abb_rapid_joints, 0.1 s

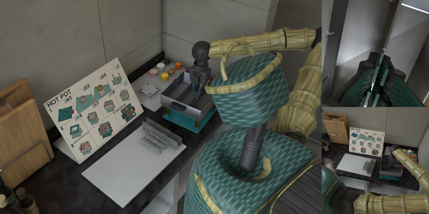R joints 143 67 40 126 -75 -80 123, 567 -354 147, 0 0 -100, -96 -29 0, 3. Torso joints 508. Base. Camera -230 523 1121, 58 -47 -67, -64 -77 -1
MoveAbsJ [142.5,66.6,40.5,125.9,-74.9,-79.9,122.6], vmax, fine, tool0;
g_MoveTo 2.6;
Set_torso [508.1];
Set_base [0.0,0.0,0.0];

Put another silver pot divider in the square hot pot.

MoveAbsJ [142.3,66.7,40.2,126.1,-75.3,-79.5,122.7], vmax, fine, tool0;
g_MoveTo 0.0;
